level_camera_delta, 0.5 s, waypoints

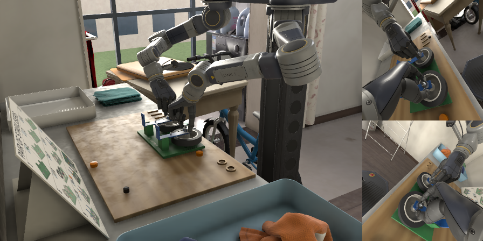R -63 468 1242, 0 100 0, 53 0 -85, 15, tips 15 26 124, 15 68 125, 6 44 74, -10 41 66, -22 39 59. L 0 469 1117, 1 100 -1, 59 -1 -80, 16, tips 16 -25 125, 15 -69 126, 6 -44 74, -10 -40 66, -21 -39 59. Base. Camera 555, -1 37 93, 100 3 0

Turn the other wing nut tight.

R501501501500599500499t502500500i499499501m500500499r500500500l500500500 L500500501501601500498t498499499i500502499m500500499r500500500l500500499 B500500500
